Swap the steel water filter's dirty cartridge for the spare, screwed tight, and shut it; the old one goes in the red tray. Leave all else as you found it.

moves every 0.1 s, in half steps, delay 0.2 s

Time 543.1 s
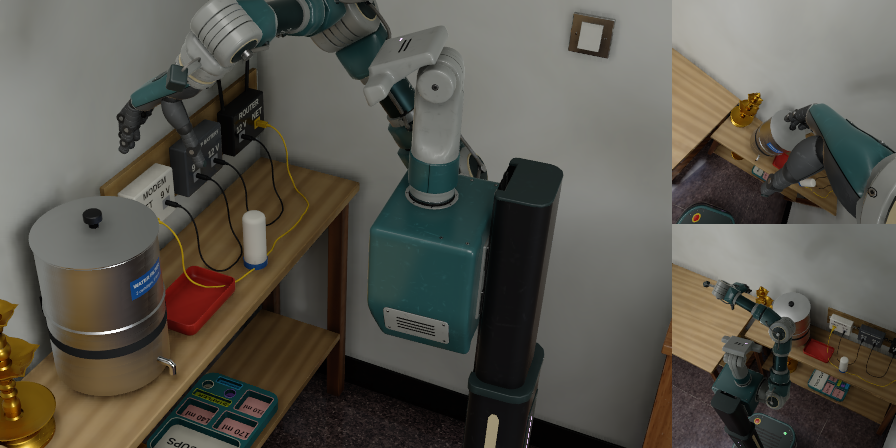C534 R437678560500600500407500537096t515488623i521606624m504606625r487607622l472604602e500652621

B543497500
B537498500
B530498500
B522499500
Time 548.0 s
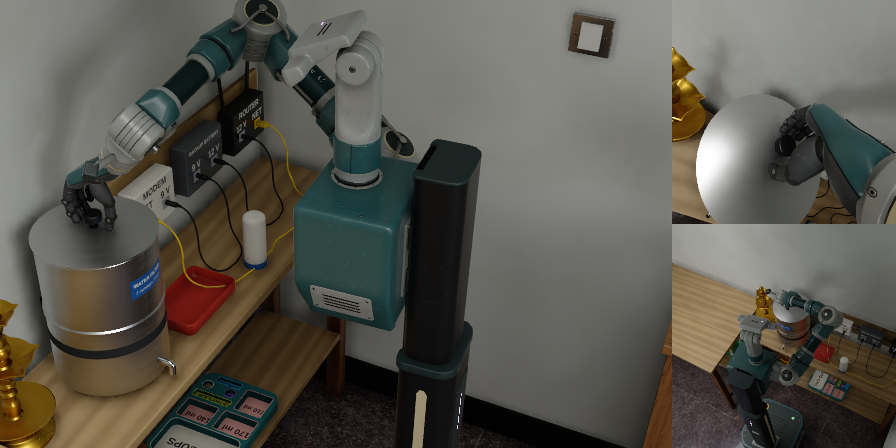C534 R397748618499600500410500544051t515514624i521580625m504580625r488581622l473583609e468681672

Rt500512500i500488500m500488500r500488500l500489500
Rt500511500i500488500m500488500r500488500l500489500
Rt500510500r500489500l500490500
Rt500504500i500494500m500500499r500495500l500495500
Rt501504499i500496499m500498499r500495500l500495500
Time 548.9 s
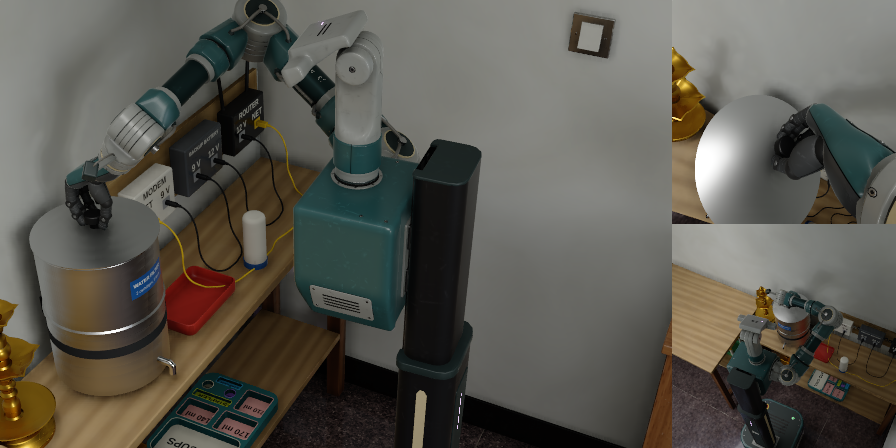C534 R397748618500600500410500544022t515529624i521565625m504566625r488562622l472564609e468681672

R501474499l500497500
R506454506500502500500t503527489r500498500
R524448527500508500500t503526490i500482494
R544456555501512499500t502525490i500483494
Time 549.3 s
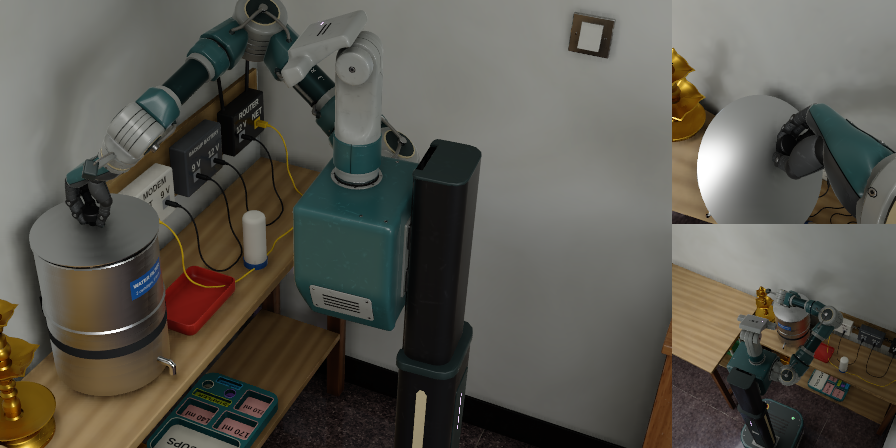C534 R397745618499600500410500544019t515531623i521565625m504565625r488560622l472562609e470679672

R559474576501518499500t502523491i499484495m500492497e566488551
R566490589500520500500t502522492e574496557
R569500592500522500500t502521492
R570500590501522499500t502521493i499485495
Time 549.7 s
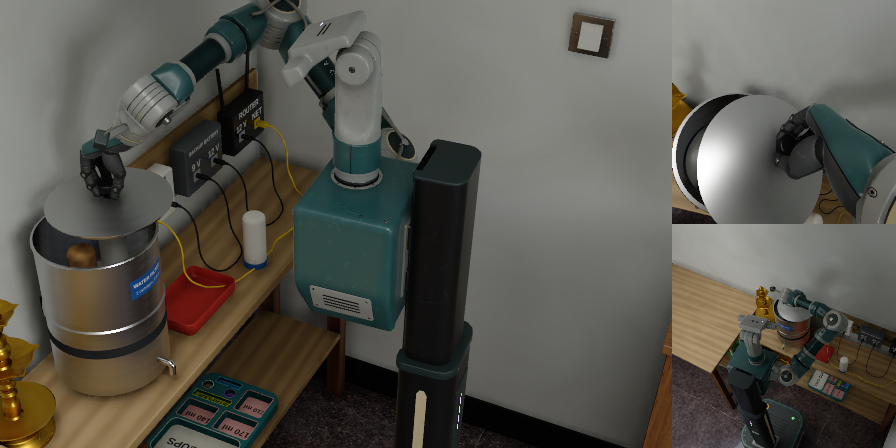C534 R406738631500600500415500553019t515531623i521564625m504565625r488559622l472561609e483677682

R569498589503520500500m501493498
R568498590503520500500t502520493
R568500590501522499500e590530547
R570506590501522499500e594534543
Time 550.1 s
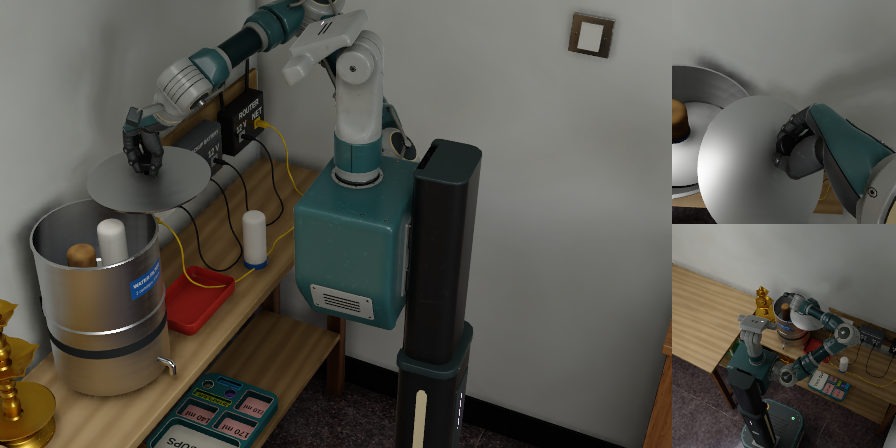C534 R421738650499600500424499565019t515530623i521564625m504564625r488559622l472561609e501681694

R569512589501520499500e594544540
R569518589500520500500
R568526588501522499500
R566530586501522499500
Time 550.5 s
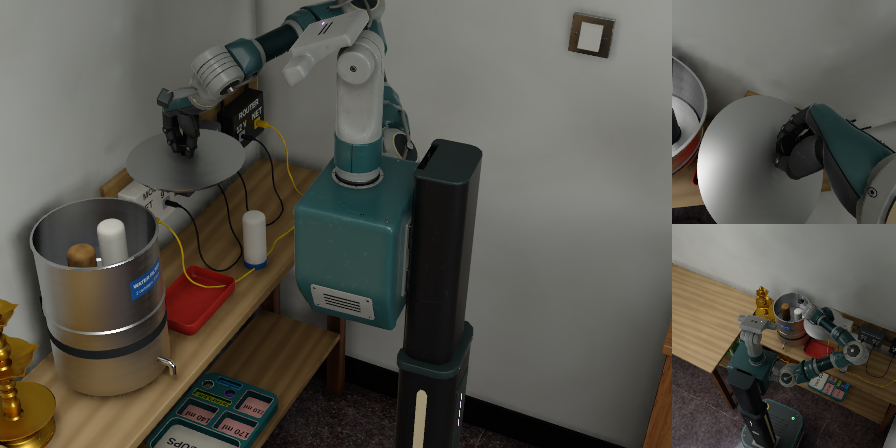C534 R435740670499600500435500576019t515530623i521564625m504564625r488559622l472561609e521690702

R565534585501520499500
R565538585501520499500
R565538585501520499500
R565538585501520499500
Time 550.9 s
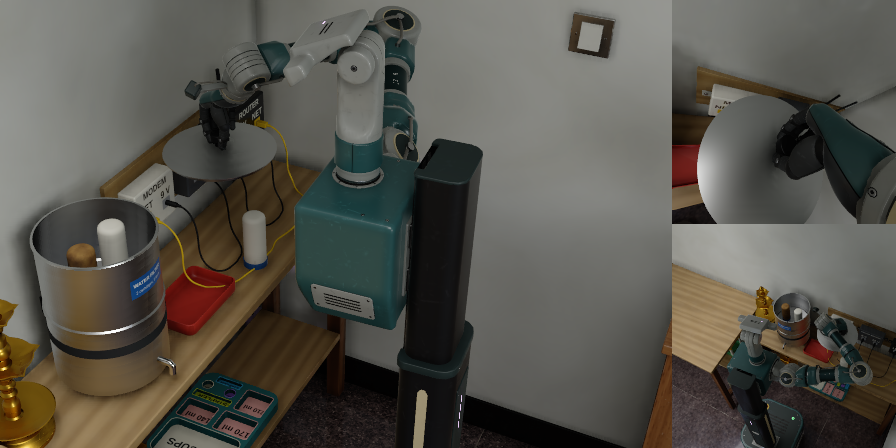C534 R449747689500600500447500585019t515530623i521564625m504564625r488559622l472561609e538707706

R566538586501520501500
R566538586501520501500
R566538586501520499500
R565540582501520499500
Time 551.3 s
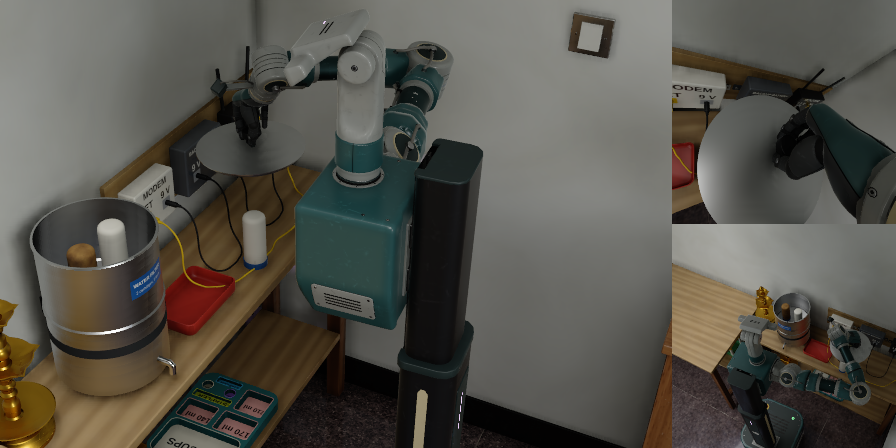C534 R462756707499600500460500592019t515530623i521564625m504564625r488559622l472561609e555724703

R562548579501518499500e553558468
R558560575503518500500
R550574566503516500500e543526473
R543586553500512500500e539508477
